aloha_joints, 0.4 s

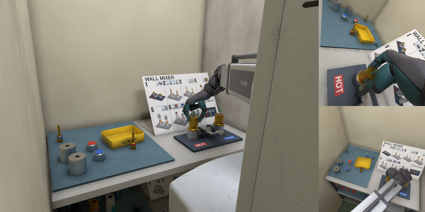R joints 26 85 105 37 -76 -80, 638 -164 108, 0 1 -100, 68 73 1, 33, tips 15 21 122, 24 68 123, 6 70 123, -8 28 64, -17 31 56. Torso joints 699. Base. Camera -147 353 433, 88 -39 -28, -40 -92 2
[0.457, 1.483, 0.105, 0.642, -1.329, -1.390, 0.35, 0.015, 0.021, 0.122, 0.024, 0.068, 0.123, 0.006, 0.070, 0.123, -0.008, 0.028, 0.064, -0.017, 0.031, 0.056, 0.699, 0.000, 0.000, 0.000]

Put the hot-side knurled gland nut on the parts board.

[0.459, 1.503, 0.104, 0.639, -1.345, -1.380, 0.19, 0.016, 0.036, 0.118, 0.023, 0.058, 0.121, 0.006, 0.060, 0.120, -0.008, 0.028, 0.063, -0.016, 0.031, 0.057, 0.699, 0.000, 0.000, 0.000]
